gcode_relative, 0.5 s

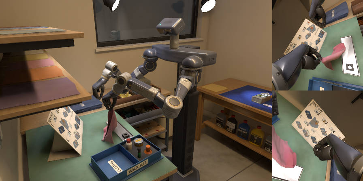R 520 -219 1056, 0 -1 -100, 100 -6 0, 0, tips 15 44 123, 25 51 125, 5 50 125, -10 41 61, -21 40 55. L 524 -15 1054, 0 0 -100, -52 86 0, 0, tips 16 -48 121, 26 -53 125, 2 -50 123, -10 -43 56, -22 -42 51. Base. Camera 955 988 1576, -49 -80 -35, -85 53 -3

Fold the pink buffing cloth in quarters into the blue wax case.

T1 G91 G1 X1.6 Y-0.2 Z41.9 A0.3 B-0.1 C10.9 S0.4
T2 G91 G1 X3.7 Y-0.4 Z43.6 A0.0 B0.1 C6.3 S0.0
